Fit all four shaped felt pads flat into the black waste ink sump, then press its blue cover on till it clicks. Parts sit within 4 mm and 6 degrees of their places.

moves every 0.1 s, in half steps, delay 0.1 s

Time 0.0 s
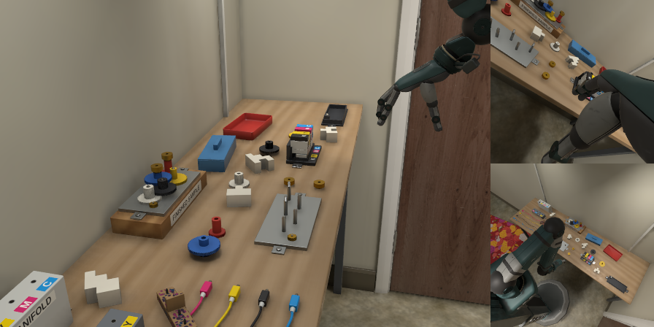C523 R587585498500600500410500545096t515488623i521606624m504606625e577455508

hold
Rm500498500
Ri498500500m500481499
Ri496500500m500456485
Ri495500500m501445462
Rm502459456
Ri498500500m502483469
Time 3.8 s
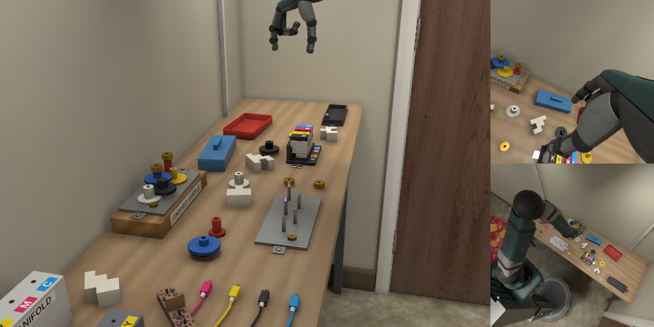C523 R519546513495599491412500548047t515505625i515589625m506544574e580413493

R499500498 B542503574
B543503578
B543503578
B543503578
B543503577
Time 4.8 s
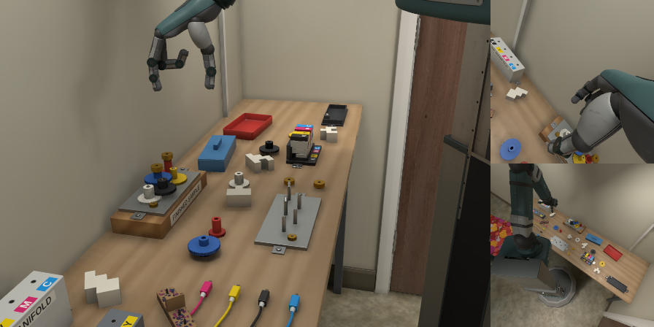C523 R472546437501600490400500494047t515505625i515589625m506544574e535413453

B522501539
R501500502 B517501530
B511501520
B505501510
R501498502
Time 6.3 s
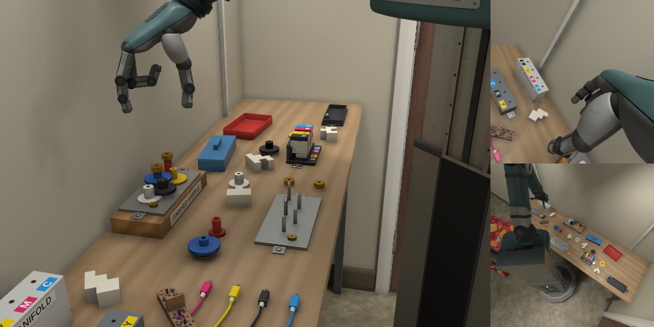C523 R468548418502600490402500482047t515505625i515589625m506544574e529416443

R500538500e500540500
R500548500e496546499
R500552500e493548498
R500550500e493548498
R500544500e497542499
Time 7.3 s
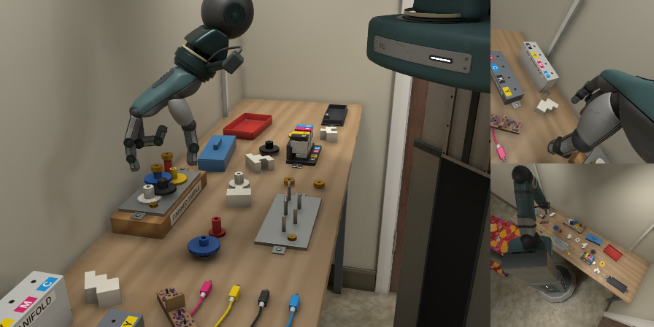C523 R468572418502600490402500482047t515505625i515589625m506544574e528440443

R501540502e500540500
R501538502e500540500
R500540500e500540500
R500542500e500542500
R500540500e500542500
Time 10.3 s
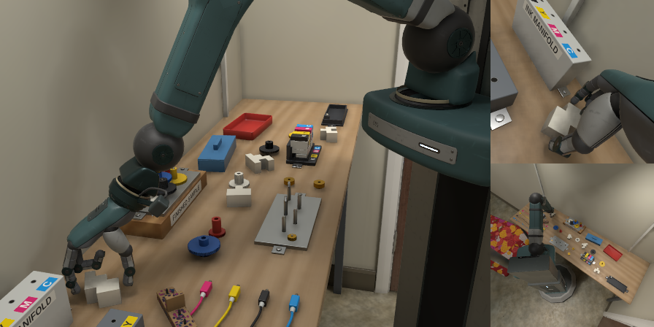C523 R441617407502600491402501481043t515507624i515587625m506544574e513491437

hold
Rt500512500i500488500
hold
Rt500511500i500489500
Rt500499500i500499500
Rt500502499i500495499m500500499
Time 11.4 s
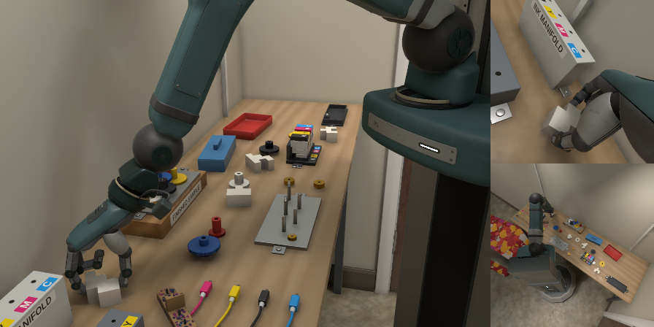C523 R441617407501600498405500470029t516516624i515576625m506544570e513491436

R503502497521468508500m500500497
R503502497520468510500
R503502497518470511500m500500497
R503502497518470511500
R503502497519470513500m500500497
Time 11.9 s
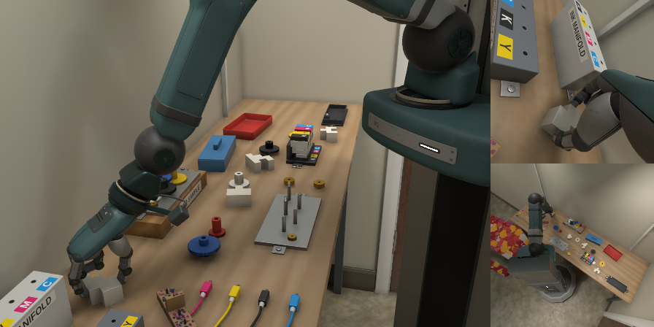C523 R441617407489598516418500443027t516517624i515575625m506544565e513491435

R503502497519470515500t499508500i501492499m500501498
R505502496518470517500
R506502498518472517500
R504504499519472519500
R504504499517472522500
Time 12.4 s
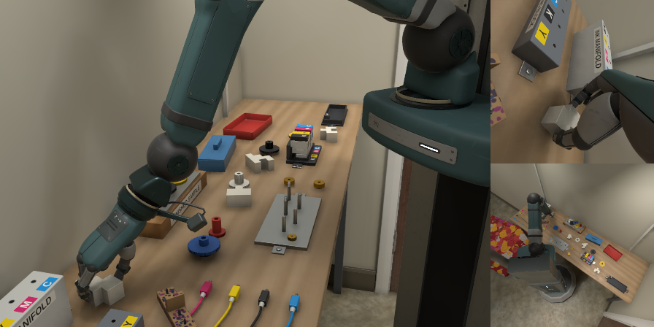C523 R441617407468591527437500423026t515518624i515574625m506545564e514491433

R504504499515476520500
R504504501512482517500
R504492501508488512500
R502474499
R501444502501500502500
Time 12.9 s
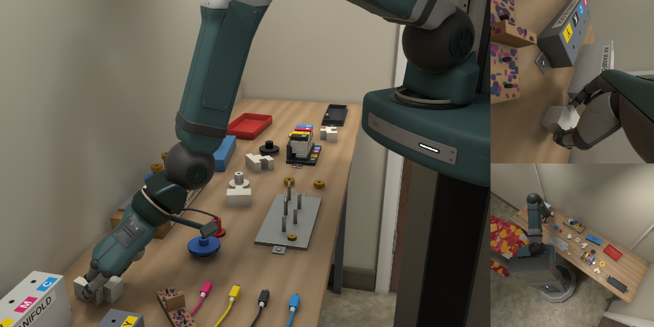C523 R441615407452583529449500414026t515518624i515574625m506545564e515490433

R503414510
R507400523500504500500
R510400537497508499500
R516416556497512497500
R523440579497518497500
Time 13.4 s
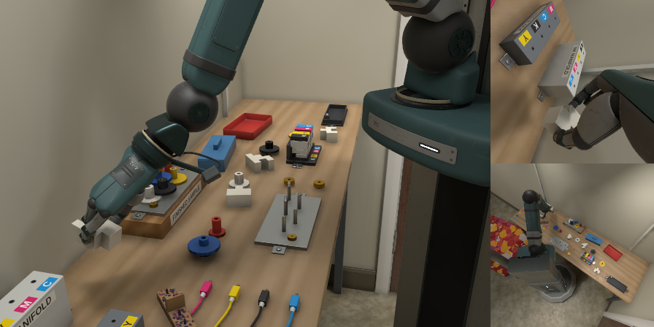C523 R444590415454583531444499417025t515519624i515573625m506545563e528471441

R528464594496520495500t501508499i501492499m500500499
R531486604496522495500
R534498607497524497500
R536500606497526497500
R538500606496526495500
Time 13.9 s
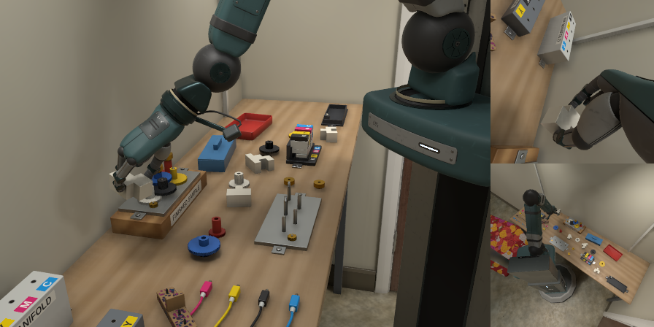C523 R454586441464586536427498431025t515519624i515573625m506545563e536463452

R539500605497528497500
R541500604497528497500
R544500606497528497500
R544500606497530497500
R546500605495530497500
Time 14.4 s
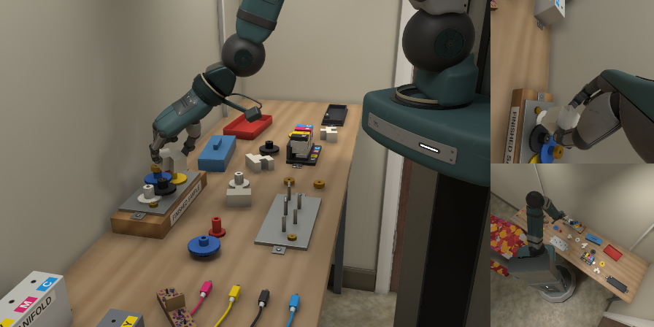C523 R466586469476588540412498453025t515519624i515573625m506545563e542459462

R547500603495532497500
R550500604495532497500
R552500603497532497500
R553500603497534499500
R553500603496534499500
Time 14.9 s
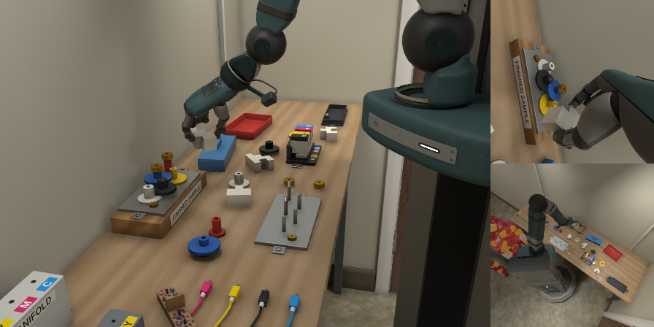C523 R480586495490591541402498481025t515519624i515573625m506545563e548457471

R555500602496534499500
R557498601496536499500
R561498600496536499500
R563500600496536499500
R563500600497534499500
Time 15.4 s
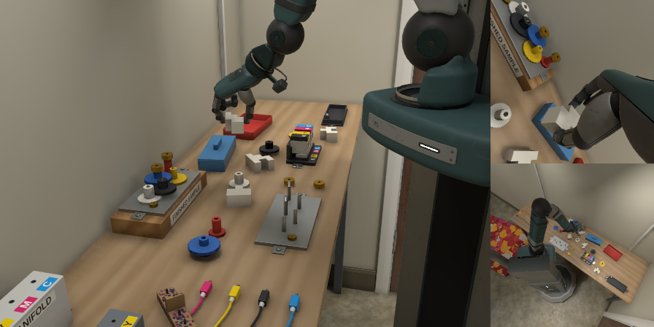C523 R495586520504593537401498514025t515519624i515573625m506545563e554456479

R565500599497534499500
R566500597496536501500
R570500595496536501500
R572500595496534501500
R572498595498534501500t502508499
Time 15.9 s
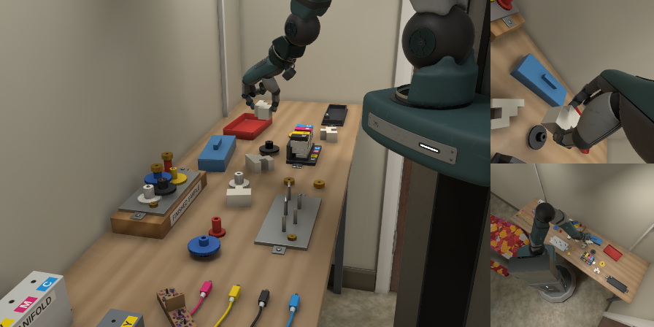C523 R513586544514594530411499546025t515519624i515573625m506545563e559457487

R573500592496532501500
R575500592496532501500
R575502592496532501500
R576512589498530501500
R575528583498528501500
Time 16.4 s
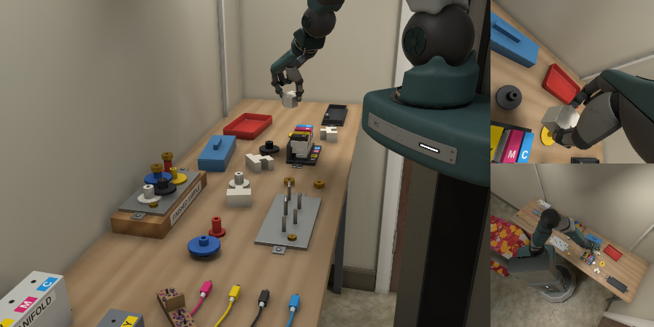C523 R532587568520596521428500570024t516519624i515573625m506545563e564460498

R564548570498522501500
R548568552500516500500
R531570532501510502500
R517558515
R508536506500502500500
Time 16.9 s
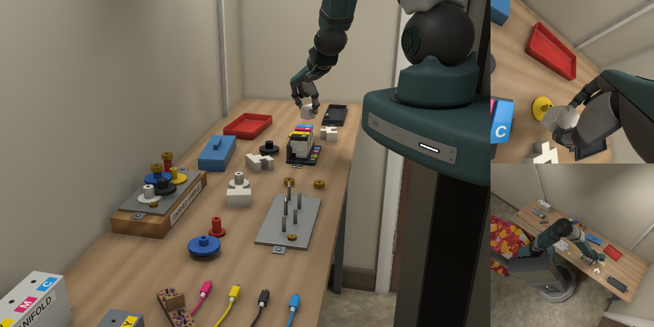C523 R543602579521596516439500579024t516519624i515573625m506545563e564471514

R503516501
hold
R500500500
Rt499508499
B498500503
B490500513
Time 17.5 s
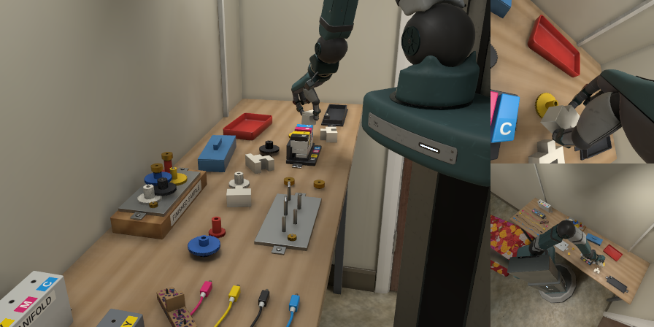C523 R544604579521596516439500579024t516519624i515573625m506545563e564472516

B478499528
R503500501 B466498549
R500500500 B457497565
B449495574
B443494581
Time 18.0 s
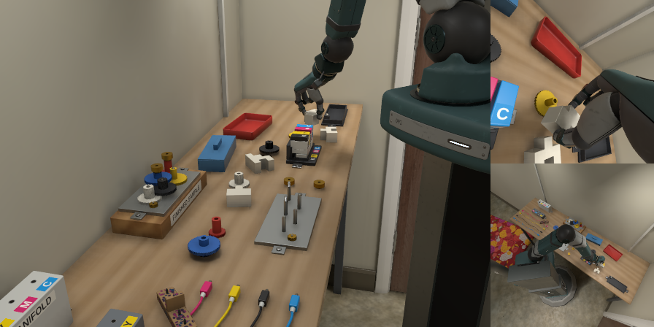C523 R545604580519596519430500571024t515520624i515573625m506545563e574472519

B440493582
R500500500 B439493580
B440493576
B444494569
B450494559
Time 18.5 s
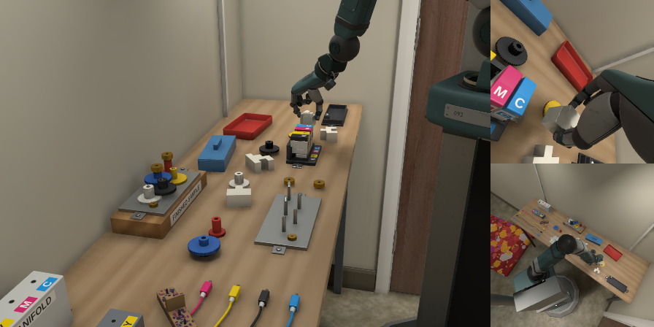C523 R542604577513596523412500548024t515520624i515573625m506545563e588472527

B458495549
R498500501 B469496534
B480497519
R499500498 B490497506
R502500499 B492497499
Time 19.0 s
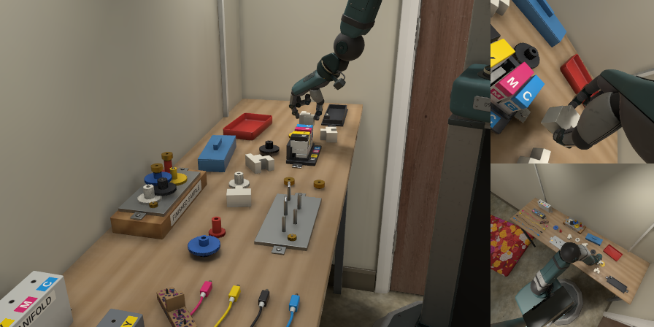C523 R542604576509596525406500534024t515520624i515573625m506545563e594472534

B482497500
B467497499
B454498492
B445499488
B441499488
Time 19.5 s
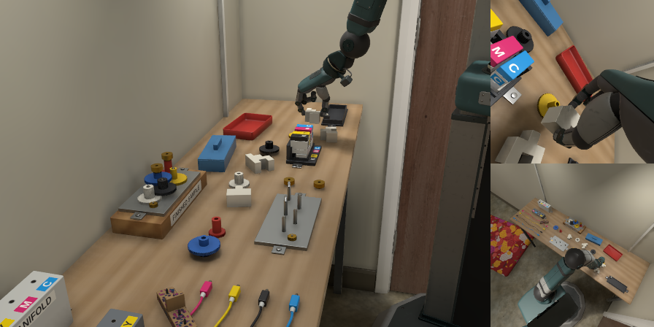C523 R550604588509596525405500533024t515520624i515573625m506545563e604472549

B442500488
B447500488
B455500489
B467500489
B480501489
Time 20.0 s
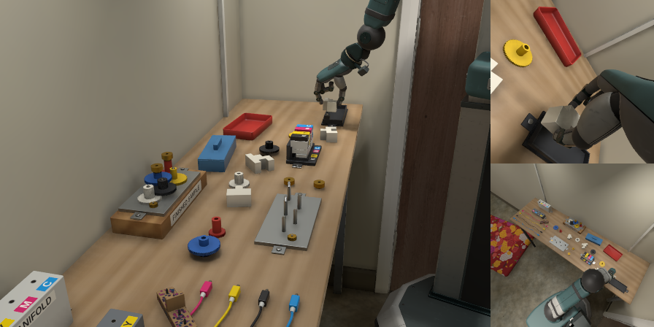C523 R566604613509596525406500533024t515520624i515573625m506545563e618472572

hold
Rt501507499
hold
hold
hold
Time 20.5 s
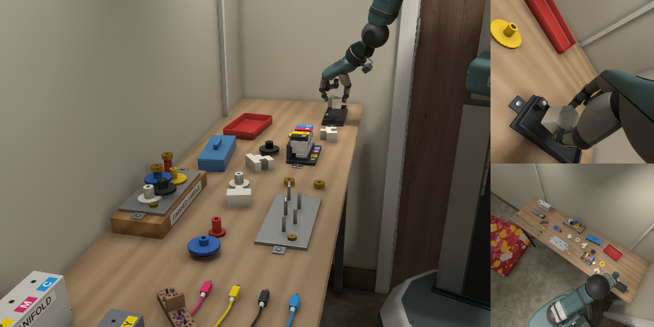C523 R568604617510596525406500535024t515519624i515573625m506545563e620472574

hold
hold
hold
hold
R499504498 B500500500
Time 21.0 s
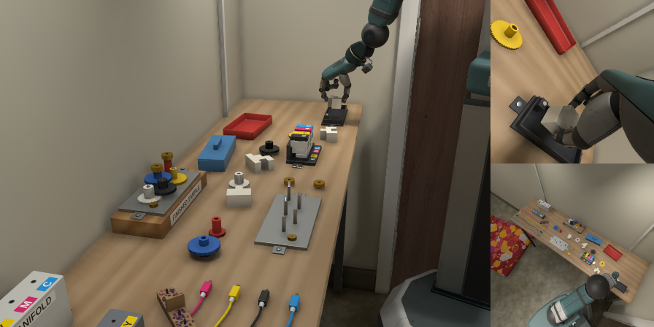C523 R568604617510596525406500535024t516519624i515573625m506545563e620472574

R501510496497502499500
R501512497
R499514498
R499516498
R499518498
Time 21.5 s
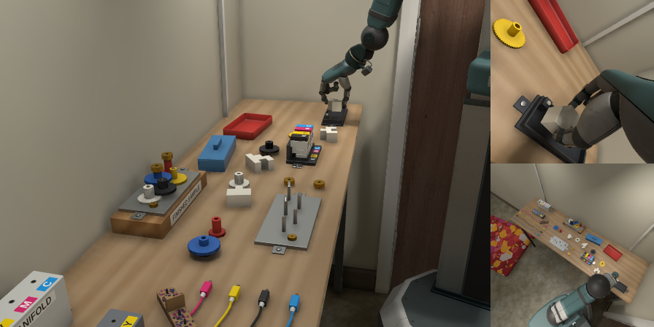C523 R568607616510597524406501535024t516519624i515573625m506545563e618474575

R498520501
R496522501498500501500
R495520497
R496516493
R498514492498500501500
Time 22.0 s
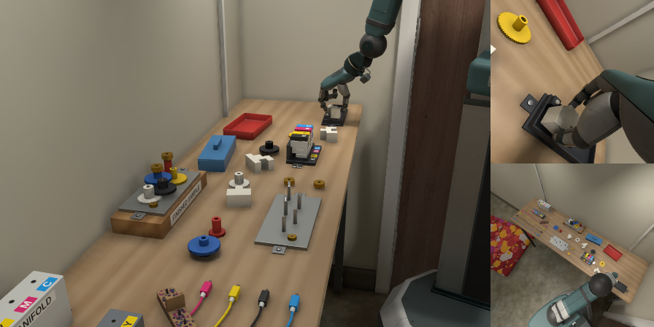C523 R568613616510597523406501535024t516519624i515573625m506545563e615478577

R498512492
R498510494
R499508498
hold
hold
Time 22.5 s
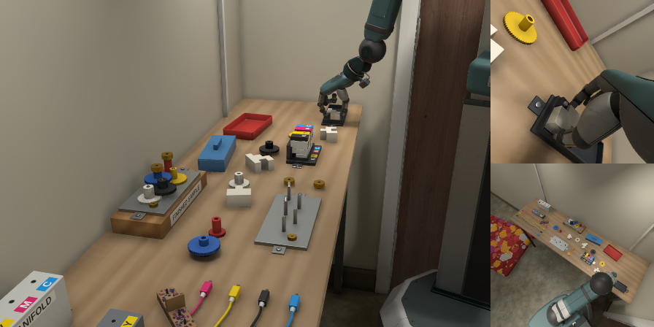C523 R567615615510597522407501535024t515519624i515572625m506545563e613480578

Rt501506499i500495499
Rt500502500i500498500
Rt500499500i500501500
Rt500497500i500503500
Rt500495500i500505500
Rt501490500i501512500m500499505
Rm500498507
Rt500495500i500506500m500498508
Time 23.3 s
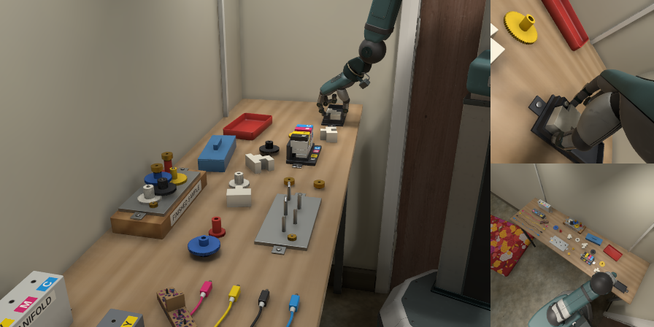C523 R567616615510597522407501535037t515511625i515582625m506544565e613480578

Rt500499500m500500506
Rm500501504
Rt500501500m500501503
hold
hold
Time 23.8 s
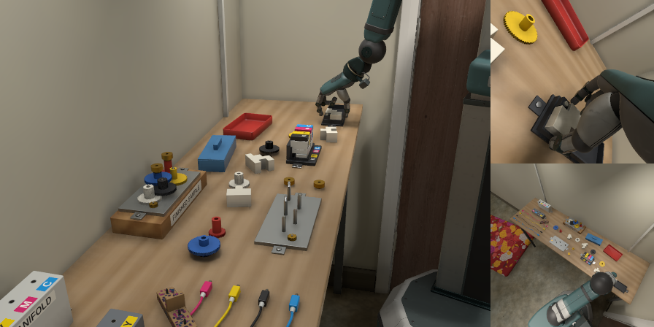C523 R567616615510597522407501535040t515509625i515585625m506543574e613480578

R499480498t500498500i500501500
R499456496
R491430484500496500500
R479418467500490500500i500501500
R461438443500484500500
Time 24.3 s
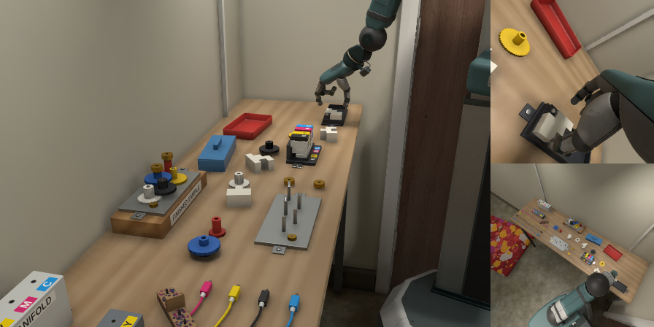C523 R565602611509597523405501532042t515507625i515586625m506543574e619470570

R446466423500478500500
R439488414500474500500
R438498410500474500500
R437500407500474500500
R437500407501476502500
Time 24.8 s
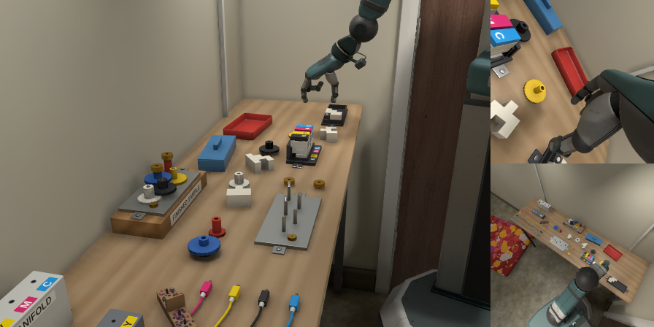C523 R549598589504597525400502510043t515507625i515586625m506543574e615468559

R437500407501476502500
R436500405500476500500
R436500405500476500500
R436500405501478502500
R439500406501478502500
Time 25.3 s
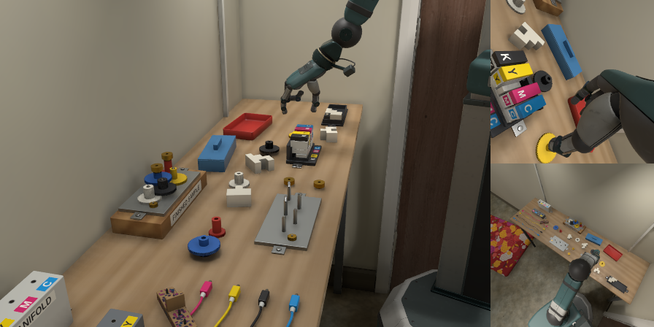C523 R532598565498596526401501487043t515507625i515586625m506543574e608471548

R439500406501480502500
R439500406500480500500
R439502406500480500500
R439508408501482502500
R443520413499484503500
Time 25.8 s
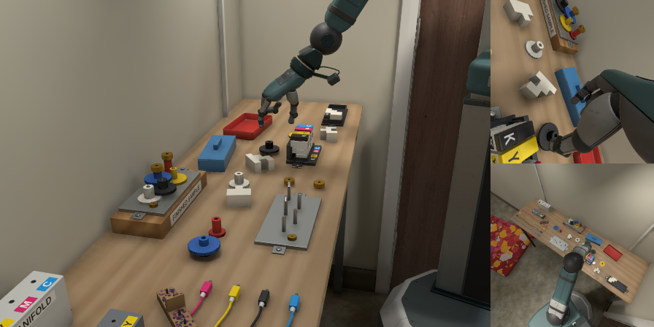C523 R515598540492596526405501468043t515507625i515586625m506543574e601478538

R456548432499488503500
R470572453501492502500
R486572475
R497556490
R501534497500500500500
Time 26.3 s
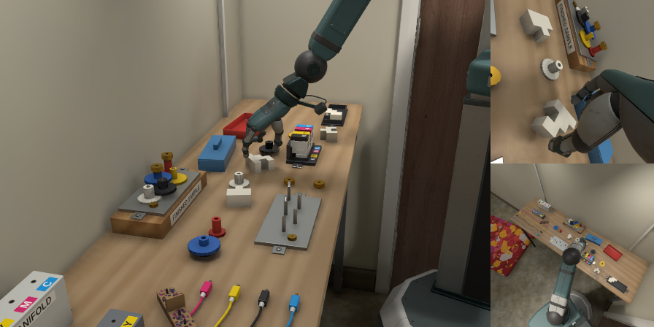C523 R508614529490596525407500462043t515507625i515586625m506543574e591491533

R501518497
R499510498
R500504500
hold
hold
Rt500505500i500493500
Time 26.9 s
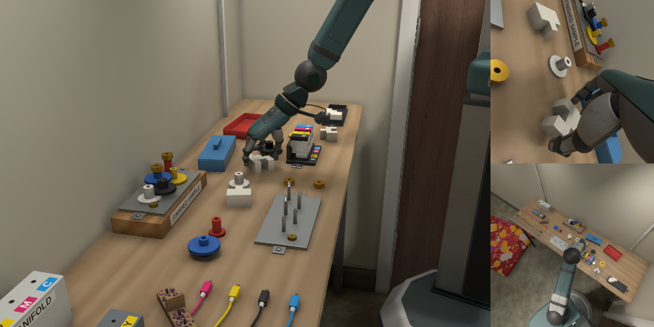C523 R508617529490596525408500462043t515507625i515586625m506543574e590493533

Rt500511500i500487500
Ri500488500
Rt500510500i500495500
Rt500500499
Rt500503499i501493499m500500497
R500500500501498502500t500504499i501492499
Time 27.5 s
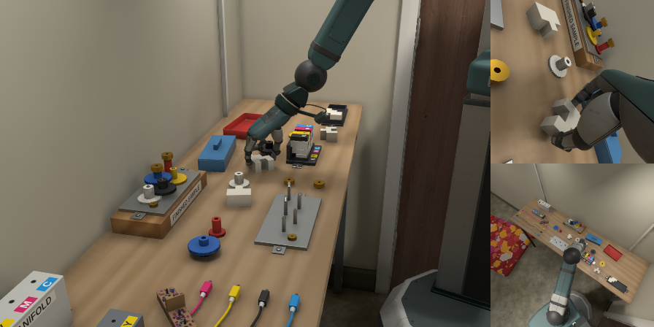C523 R508617529490596525408500462032t515514624i515578625m506543574e590493533

R502500499508490504500t501508499i501491499m500500497
R503502497513482507500t501509499m500500497
R503502497518478509500m500500497
R504502499521476512500m500500497
R506502498521474514500m500500497
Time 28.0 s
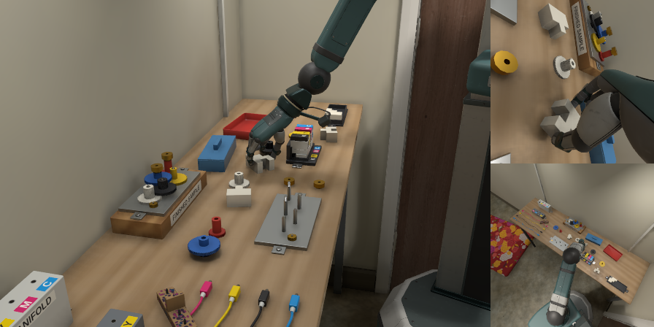C523 R508617529480592533414500450029t515515624i515574625m506544569e590493532

R505504496521476514500
R503504497522478516500t500507500i501493499m500500497
R504504499520478517500t500508500i501492499m500500497
R504504499517482515500
R504504499512488511500
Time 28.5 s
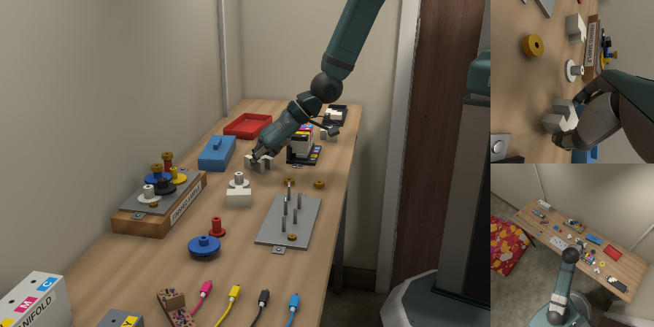C523 R508617529459580544427500432027t515517624i515574625m506544564e589495531

R502502499506494506500m500501499
hold
hold
R501482502
R501460502
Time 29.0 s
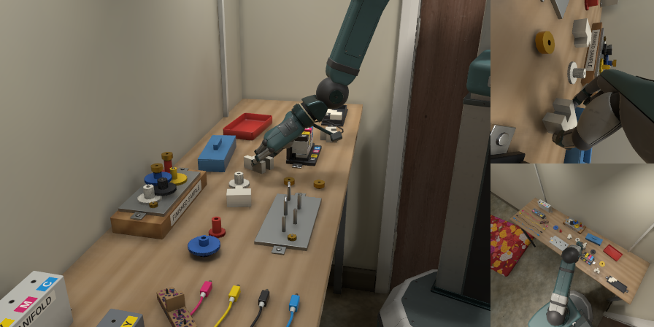C523 R509617529454576546429500429026t515517624i515573625m506545563e589494531

R502430506497504497500
R504408511492508494500
R509410520486516490500
R513424527481522487500t501508499i500491499
R514448531479526486500
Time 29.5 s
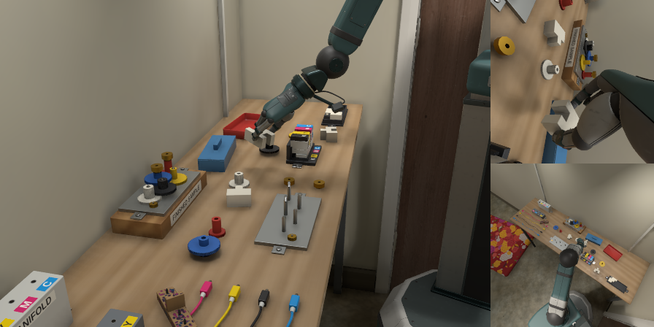C523 R510597532462582543423499436026t515517624i516572625m506545563e601477533

R515468533478528484500
R513484534480528483500
R513490534481528485500
R515496533481528485500
R515498535481530487500
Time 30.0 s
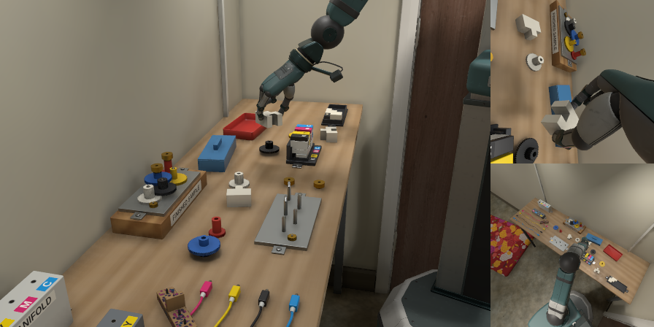C523 R515591540485593533409500458025t516518624i515571625m506545563e605473538

R515498535481530487500
R515498533483530486500
R515500533483530486500
R515500533483530486500
R515500533484532488500
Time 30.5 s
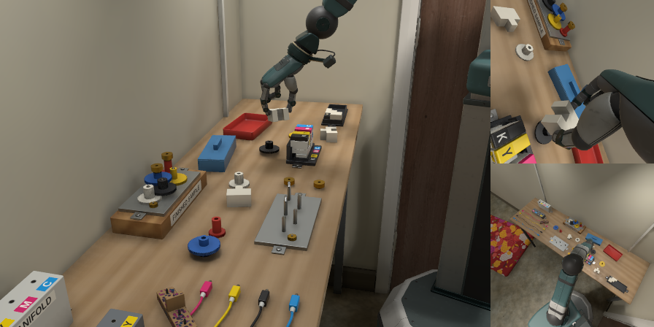C523 R520591548505598517401507485025t516518624i515571625m506545563e606472542

R515498533484532488500
R517500534486532488500
R517500534486532488500
R517500533486532488500
R517500533486532488500
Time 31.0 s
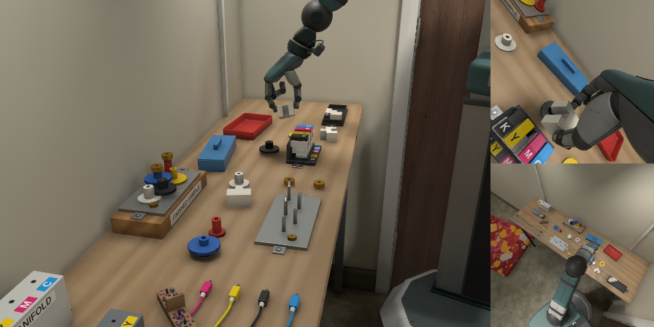C523 R525590556519598499403519514025t516518624i515571625m506545563e607472547

R517500534488532489500
R517500533488532489500
R517502533488534489500
R517502533488534489500
R517500534490534488500
